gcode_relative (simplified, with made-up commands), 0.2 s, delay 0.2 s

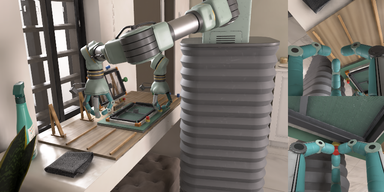R 306 -80 44, 0 0 -100, -39 -92 0, 9, tips 0 -12 132, 11 7 131, -11 6 131. L 487 306 143, 0 0 -100, 97 -25 0, 22, tips 0 19 133, 16 -10 133, -17 -10 133. Base. Camera 114 1224 504, 20 -94 -28, -98 -20 -3

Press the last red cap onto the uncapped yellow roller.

T1 G91 G1 X0.0 Y0.0 Z0.0 A0.0 B0.0 C0.0 S10.7
T1 M100 (index) -0.1 0.6 -1.1
